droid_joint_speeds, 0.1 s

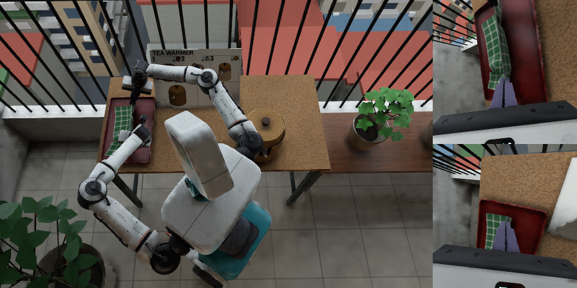R joints 96 29 -107 53 -70 60 -108, 693 -217 66, 31 24 -92, -73 -56 -39, 2. L joints 104 1 -111 87 -107 73 -146, 551 -32 66, 51 7 -86, -70 -53 -47, 2. Torso joints 269. Base. Camera -138 215 1335, 26 -35 -90, -81 -59 -1

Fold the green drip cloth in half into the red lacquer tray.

[-0.04, -0.08, -0.14, -0.06, -0.07, 0.25, 0.06, 0.98, -0.16, 0.01, 0.05, 0.03, 0.07, -0.13, 0.07, 0.99, 0.000, 0.000, 0.000, 0.00]
